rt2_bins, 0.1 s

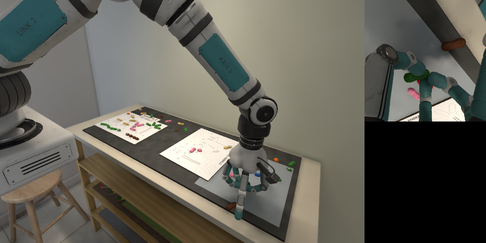R 444 -458 46, 0 -3 -100, 8 100 -3, 11, tips 0 -14 133, 104 -34 136, 7 10 131, -8 12 133, -105 -34 136. Base. Camera -5 -543 453, 74 52 -43, 58 -81 3

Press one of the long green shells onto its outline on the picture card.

0 129 148 128 126 128 141 241 128 128 128 128 128 128 128 128 128 128 128 128 128 128 128 128 128 128
